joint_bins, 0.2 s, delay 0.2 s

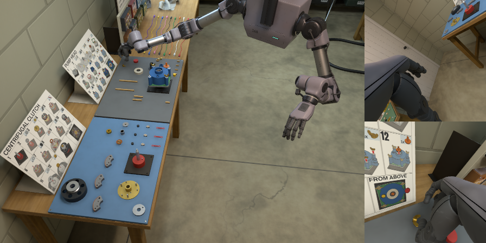R joints 22 50 46 11 -64 92, 400 -828 54, 25 -5 -97, -32 -95 -3, 19, tips 15 22 109, 23 70 110, 5 44 74, -11 40 66, -27 38 60. L joints 12 34 126 25 -82 1, 523 386 225, 26 20 -94, -95 24 -21, 96, tips 15 12 123, 26 -105 124, 5 -106 125, -16 -106 122, -40 -102 103. Torso joints 554. Base. Camera 1567 563 1213, -57 -43 -70, -61 79 0

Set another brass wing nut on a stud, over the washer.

140 120 100 117 149 127 50 128 128 128 128 128 128 128 128 128 128 128 128 128 128 128 128 128 128 128 128 128 255 128 128 128 128 128 128 128 128 128 128 128 128 128 128 128 128 128 128 128
